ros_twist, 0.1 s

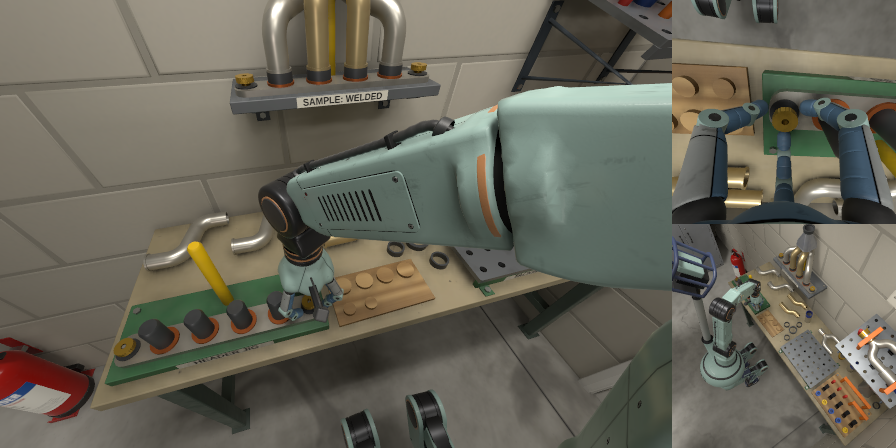R 348 181 809, -1 2 -100, 42 91 1, 42, tips 0 -29 147, 25 14 146, -24 14 146. Base. Head -14 45. Camera 103 190 1259, 69 -18 -70, -25 -97 0

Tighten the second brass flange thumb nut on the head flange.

twist: {linear: {x: 0.000, y: 0.000, z: 0.000}, angular: {x: 0.00, y: 0.00, z: 0.00}}
gripper: {position: 0.042}
thumb: {thumb_x: 0.000, thumb_y: 0.000, thumb_z: 0.000}
index: {index_x: 0.000, index_y: 0.000, index_z: 0.000}
middle: {middle_x: 0.000, middle_y: 0.000, middle_z: 0.000}
cmd_vel: {linear: {x: 0.000, y: 0.000}, angular: {z: 0.00}}
head: {pan: 0.00, tilt: 0.00}
